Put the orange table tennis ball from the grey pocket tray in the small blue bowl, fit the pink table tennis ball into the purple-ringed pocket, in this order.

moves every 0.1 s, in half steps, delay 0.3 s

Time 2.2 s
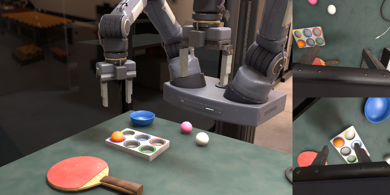C518 R479575459500600500589500546065e502486530 L536545424500600500568500427110e601469465

R503532486497476500500
R502530490499484499500
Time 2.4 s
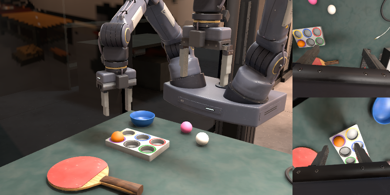C518 R479580456500600501583499556065e500490526 L536545424500600500568500427110e601469465

R500520494
hold
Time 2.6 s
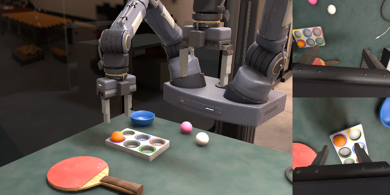C518 R479584453500600500576500565065e499494523 L536545424500600500568500427110e601469465

R501498501499500501500
hold
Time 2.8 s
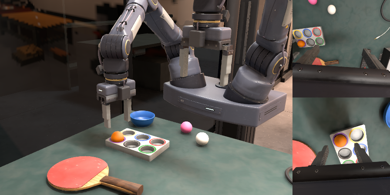C518 R479587452501600500573499568065e499496522 L536545424500600500568500427110e601469465

R501498501
R499510501
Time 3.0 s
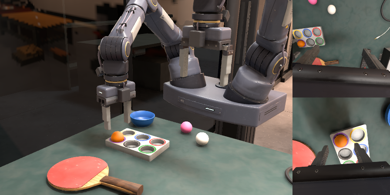C518 R479588452501600500573499568065e498497521 L536545424500600500568500427110e601469465

R499528501
R498538504
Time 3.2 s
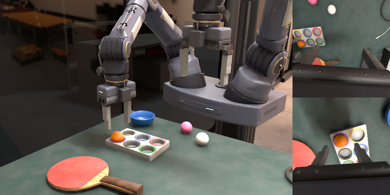C518 R479588452500600500573500568065e499497521 L536545424500600500568500427110e601469465

R500540503
R500532503
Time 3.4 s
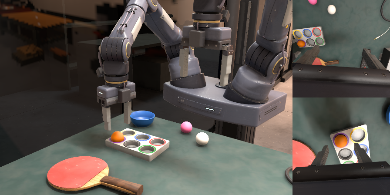C518 R479589452500600500573500568065e498497521 L536545424500600500568500427110e601469465

R500524503500500500470
R500514503
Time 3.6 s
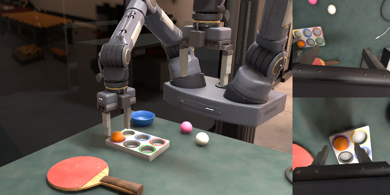C518 R479595452500600500573500568065e498500520 L536545424500600500568500427110e601469465

R500506500
R501502501
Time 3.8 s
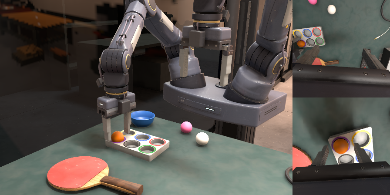C518 R479597452500600500573500568065e497501519 L536545424500600500568500427110e601469465

hold
hold
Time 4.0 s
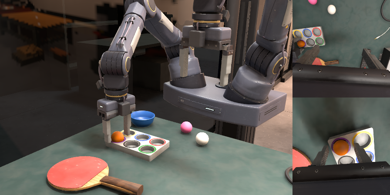C518 R479599452500600500573500568065e497502519 L536545424500600500568500427110e601469465

R500498503499500501494
hold
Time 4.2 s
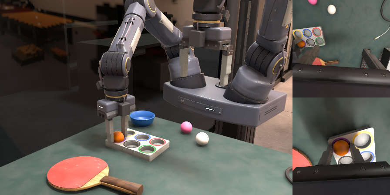C518 R479599452500600500573500568039e497502518 L536545424500600500568500427110e601469465

hold
hold
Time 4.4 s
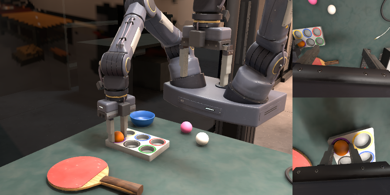C518 R479599452500600500573500568037e497502518 L536545424500600500568500427110e601469465

hold
R501498501500500500490
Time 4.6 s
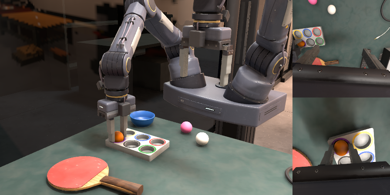C518 R479599452500600500573501568035e497502519 L536545424500600500568500427110e601469465

R501496501500500500490
hold
R500498503
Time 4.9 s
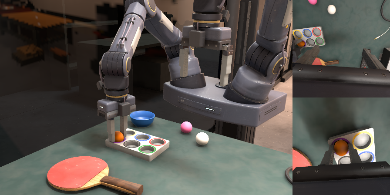C518 R479599452500600500573501568034e497502519 L536545424500600500568500427110e601469465

hold
hold
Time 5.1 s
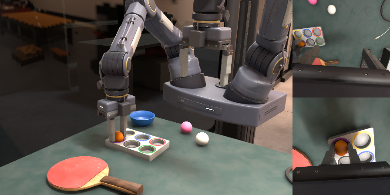C518 R479599452500600500573500568032e497501519 L536545424500600500568500427110e601469465

R501498501
R501486501500500500507
R501462501
R507438513
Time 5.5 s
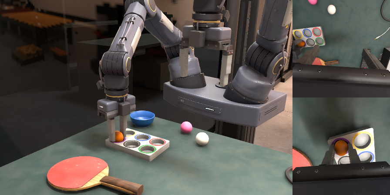C518 R479599452500600500573500568032e497501519 L536545424500600500568500427110e601469465

R516422534
R530434563500500500507
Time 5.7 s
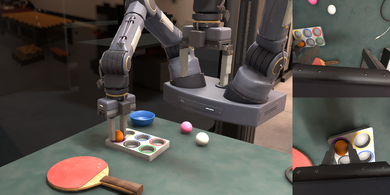C518 R479597452500600500573500568032e497501519 L536545424500600500568500427110e601469465

R541460586
R546490600
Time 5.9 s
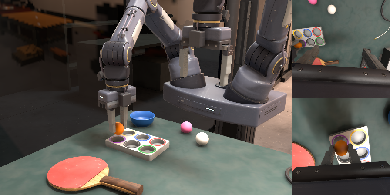C518 R480590453500600499573501568033e498497521 L536545424500600500568500427110e601469465

R550498604501500499507
R549500600
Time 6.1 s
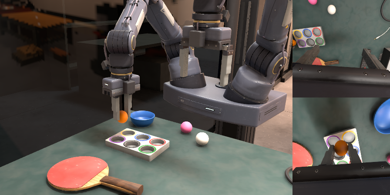C518 R483583461499600499573501568034e500490527 L536545424500600500568500427110e601469465

R546504594
R539512581
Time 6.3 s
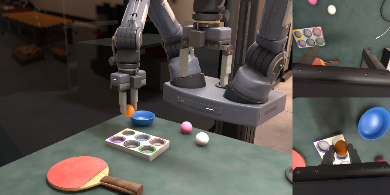C518 R488583472499600499573501568034e501482535 L536545424501600500568500427110e601469465

R528524561
R518526539
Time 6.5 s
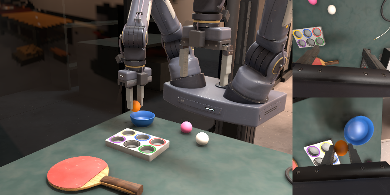C518 R494583484500600499573501568034e503475545 L536545424501600500568500427110e601469465

R508514517
R503502506
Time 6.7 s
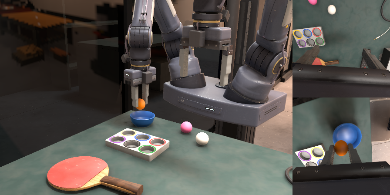C518 R497585490500600499573501568034e504474548 L536545424500600500568500427110e601469465

hold
hold
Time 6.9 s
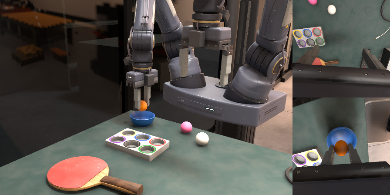C518 R498588493500600500573500568034e504473549 L536545424501600500568500427110e601469465

R501516501
R501534499
R501540499
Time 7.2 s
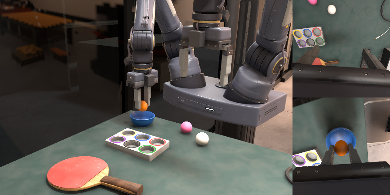C518 R498588493500600500573500568034e504473549 L536545424500600500568500427110e601469465

R500534500
R501528501
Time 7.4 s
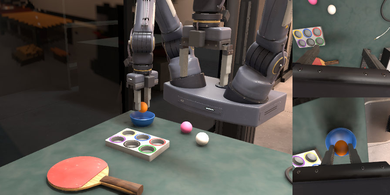C518 R499590493500600500573500568034e504474548 L536545424500600500568500427110e601469465

R501522501
R501512501
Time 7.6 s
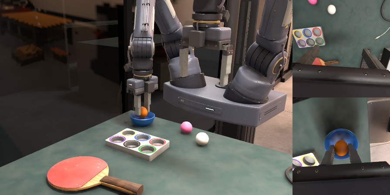C518 R498594493500600500573500568034e503476545 L536545424500600500568500427110e601469465

R501506501500500500511
hold
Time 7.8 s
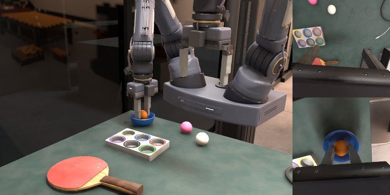C518 R498597493500600500573500568034e503477543 L536545424500600500568500427110e601469465

R500500503
hold
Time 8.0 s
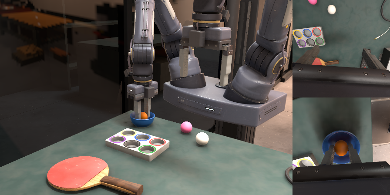C518 R499599493500600500573500568034e502478541 L536545424500600500568500427110e601469465

hold
hold
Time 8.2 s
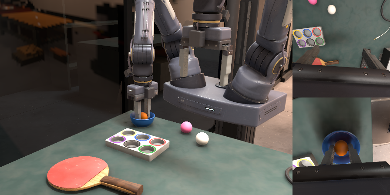C518 R499599493500600500573500568034e502478541 L536545424500600500568500427110e601469465

hold
hold
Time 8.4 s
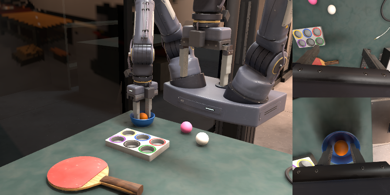C518 R498599493500600500573500568045e502478541 L536545424500600500568500427110e601469465

R503476500
R507454499
R527440488
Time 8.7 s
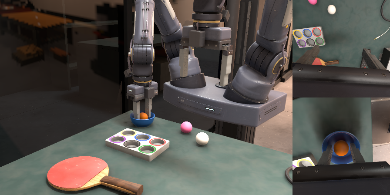C518 R498599493500600500573500568045e502478541 L536545424500600500568500427110e601469465

R550440477500500500503
R571460465
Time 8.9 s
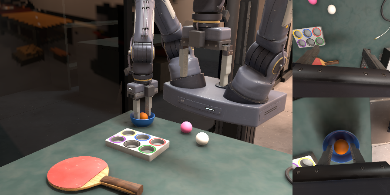C518 R499596493500600500573500568045e503477542 L536545424501600500568500427110e601469465

R584482458500500500512
R589496457
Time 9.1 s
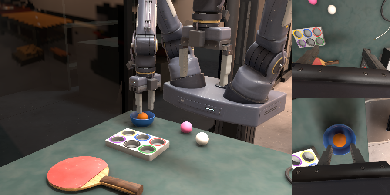C518 R502589491500600500573500568045e505474545 L536545424501600500568500427110e601469465

R589500457501500499519
R586502459
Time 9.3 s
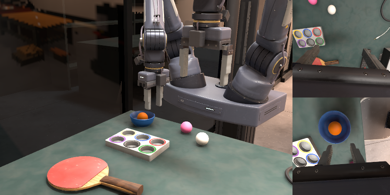C518 R511586487500600500573500568045e508473545 L536545424501600500568500427110e601469465

R576504463
R559512472
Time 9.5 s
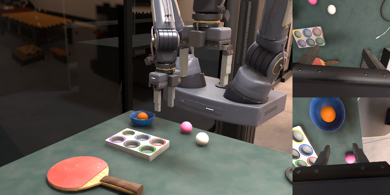C518 R520586482500600500573500568063e513473541 L536545424501600500568500427110e601469465

R543516481
R523510489
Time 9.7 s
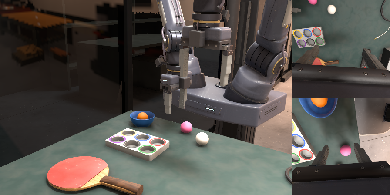C518 R529586478500600501573499568064e517474536 L536545424501600500568500427110e601469465

R509504497
hold
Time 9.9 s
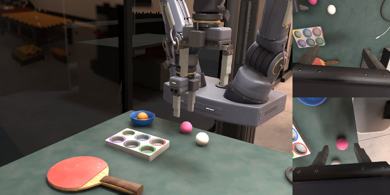C518 R534588475500600501573499568064e520476532 L536545424500600500568500427110e601469465

hold
R499516501
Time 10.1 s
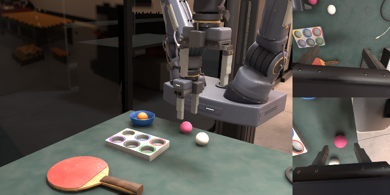C518 R536589474500600501573499568064e522477530 L536545424500600500568500427110e601469465

R499534501
R499542501
R499538501497500500500e509514478
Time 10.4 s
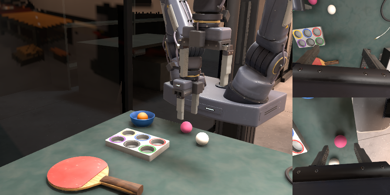C518 R536589474500600501573499568064e522477529 L536545424500600500568500427110e601469465

R500530503e509512483
R500520503499500501471
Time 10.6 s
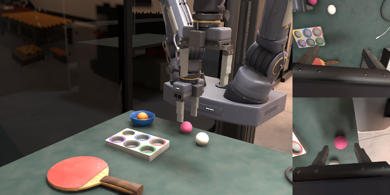C518 R536594474500600501573499568064e522479526 L536545424500600500568500427110e601469465

R500510503
R501504501
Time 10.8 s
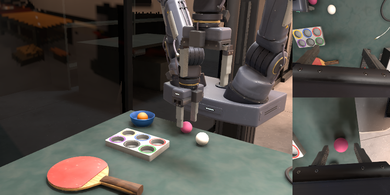C518 R536597474500600500573500568064e522480525 L536545424500600500568500427110e601469465

hold
hold
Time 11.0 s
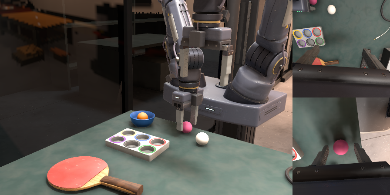C518 R536600474500600500573500568064e523481524 L536545424500600500568500427110e601469465

R499498501
R499498501500500500494
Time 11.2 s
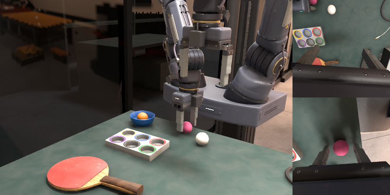C518 R536600474500600500573500568054e523481523 L536545424500600500568500427110e601469465

hold
hold
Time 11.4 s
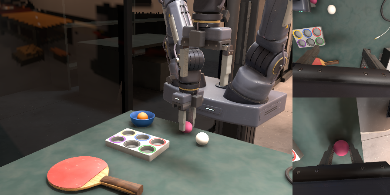C518 R536600474500600500573500568038e523481523 L536545424500600500568500427110e601469465

hold
R500476503
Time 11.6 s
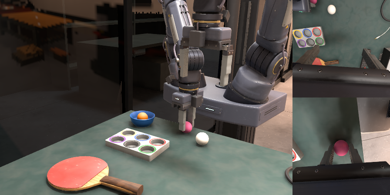C518 R536600474500600500573500568036e523481523 L536545424500600500568500427110e601469465

R499450501
R487426498
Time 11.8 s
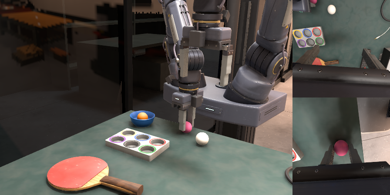C518 R536600474500600500573500568035e523481523 L536545424500600500568500427110e601469465

R470422492
R442442480
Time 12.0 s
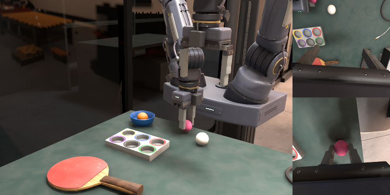C518 R536597474500600500573500568035e523481524 L536545424500600500568500427110e601469465

R417470471
R402490467
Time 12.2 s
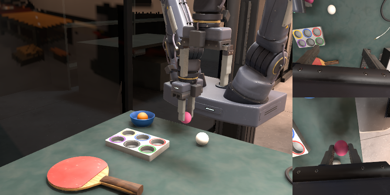C518 R533587473500600500573500568035e521476531 L536545424500600500568500427110e601469465

R402498467
R403500465
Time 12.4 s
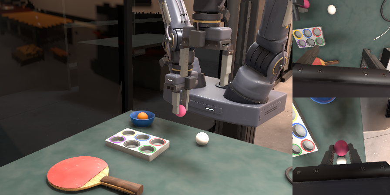C518 R527583470500600500573500568035e519476532 L536545424500600500568500427110e601469465

R405498467
R405498467
